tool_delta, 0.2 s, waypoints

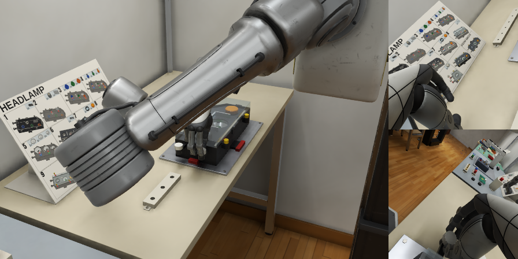R 16 612 1039, 2 100 0, -41 1 -91, 17, tips 16 33 134, 25 68 135, 6 65 133, -11 45 62. L -203 551 898, 0 100 0, 59 0 -81, 13, tips 16 -30 122, 18 -72 123, 7 -47 80, -11 -44 71. Base. Camera 694, 0 47 88, 100 1 0

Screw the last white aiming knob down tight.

R501501499498499607486t501512497i499495498m500497499r500501499 L500501500500500501499t500500500i500500500m500500499r500500499 B500500500
